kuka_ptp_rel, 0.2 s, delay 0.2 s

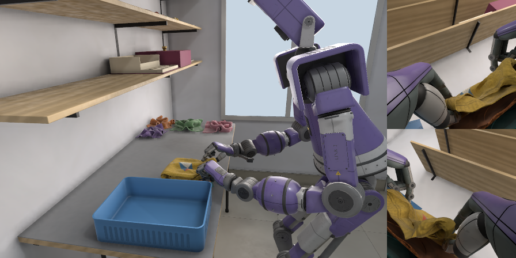R joints 5 18 -17 104 -15 13 25, 443 -78 66, 74 37 -56, 50 25 83, 3, tips 15 34 124, 16 60 126, 6 44 71, -10 41 63. L joints 8 20 -23 103 8 13 3, 444 52 67, 74 -38 -56, -49 25 -83, 3, tips 15 -34 124, 16 -60 125, 7 -43 72, -10 -42 64. Torso joints 452. Base. Camera 277 944 569, 20 -93 -32, -98 -20 -3

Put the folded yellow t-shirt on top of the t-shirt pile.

R: PTP_REL {A1 -0.38, A2 0.05, A3 0.05, A4 0.54, A5 -0.02, A6 -0.18, A7 -0.06}
R: GRIP(13.7)
R: SET_thumb({thumb_x -0.2, thumb_y -1.4, thumb_z 0.0})
R: SET_index({index_x -0.4, index_y 1.2, index_z 0.1})
L: PTP_REL {A1 -0.50, A2 0.06, A3 0.15, A4 0.73, A5 -0.03, A6 -0.27, A7 -0.10}
L: GRIP(13.6)
L: SET_thumb({thumb_x 0.0, thumb_y 1.2, thumb_z -0.1})
L: SET_index({index_x 0.5, index_y -1.2, index_z -0.1})
L: SET_middle({middle_x 0.0, middle_y 0.4, middle_z 1.1})
